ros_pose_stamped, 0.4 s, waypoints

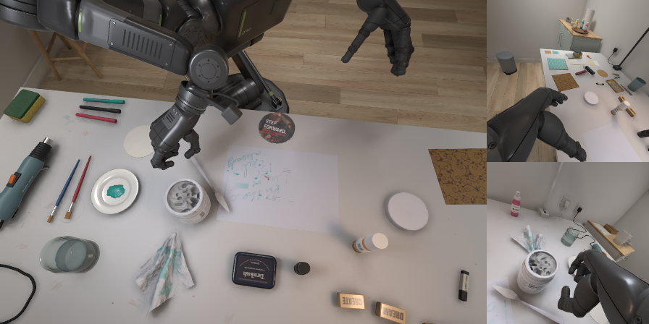R 406 -428 866, 12 -18 -98, -3 -98 17, 14, tips 17 26 107, 17 67 108, 6 43 75, -10 40 66, -21 39 60. L 517 10 968, 42 -60 -68, -72 -68 15, 96, tips 15 12 123, 21 -106 124, 4 -106 125, -13 -107 122, -28 -104 102. Camera 689 -434 1381, -35 21 -91, 59 80 -4
right_pose: {position: {x: 0.4058, y: -0.4283, z: 0.8658}, orientation: {x: 0.994, y: -0.011, z: 0.063, w: 0.088}}
right_gripper: {position: 0.0140}
right_thumb: {thumb_x: 0.0168, thumb_y: 0.0263, thumb_z: 0.1069}
right_index: {index_x: 0.0172, index_y: 0.0672, index_z: 0.1076}
right_middle: {middle_x: 0.0061, middle_y: 0.0433, middle_z: 0.0746}
right_ring: {ring_x: -0.0097, ring_y: 0.0402, ring_z: 0.0662}
right_little: {little_x: -0.0215, little_y: 0.0390, little_z: 0.0599}
left_pose: {position: {x: 0.5170, y: 0.0105, z: 0.9684}, orientation: {x: 0.854, y: -0.335, z: 0.331, w: 0.220}}
left_gripper: {position: 0.0960}
left_thumb: {thumb_x: 0.0151, thumb_y: 0.0120, thumb_z: 0.1231}
left_index: {index_x: 0.0211, index_y: -0.1057, index_z: 0.1242}
left_middle: {middle_x: 0.0040, middle_y: -0.1062, middle_z: 0.1253}
left_ring: {ring_x: -0.0125, ring_y: -0.1069, ring_z: 0.1216}
left_little: {little_x: -0.0281, little_y: -0.1044, little_z: 0.1022}

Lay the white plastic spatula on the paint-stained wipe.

right_pose: {position: {x: 0.4000, y: -0.3813, z: 0.8206}, orientation: {x: 0.997, y: 0.001, z: 0.011, w: 0.073}}
right_gripper: {position: 0.0137}
right_thumb: {thumb_x: 0.0168, thumb_y: 0.0261, thumb_z: 0.1069}
right_index: {index_x: 0.0166, index_y: 0.0671, index_z: 0.1076}
right_middle: {middle_x: 0.0060, middle_y: 0.0433, middle_z: 0.0747}
right_ring: {ring_x: -0.0097, ring_y: 0.0402, ring_z: 0.0663}
right_little: {little_x: -0.0204, little_y: 0.0390, little_z: 0.0595}
left_pose: {position: {x: 0.5168, y: 0.0113, z: 0.9688}, orientation: {x: 0.854, y: -0.335, z: 0.332, w: 0.221}}
